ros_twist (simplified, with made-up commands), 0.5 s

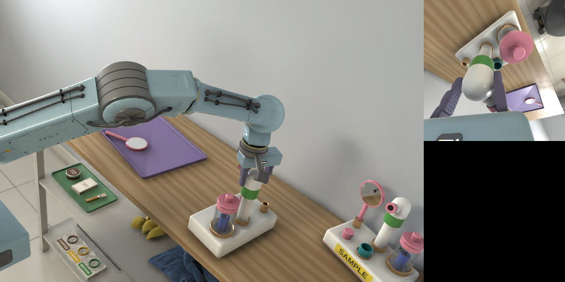R 617 -352 193, -1 0 -100, -90 44 1, 55. Base. Camera -111 -779 818, 67 51 -53, 68 -72 17

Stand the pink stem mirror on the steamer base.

twist: {linear: {x: -0.002, y: 0.040, z: 0.093}, angular: {x: 0.01, y: 0.00, z: 0.01}}
gripper: {position: 0.055}
cmd_vel: {linear: {x: 0.000, y: 0.000}, angular: {z: 0.000}}
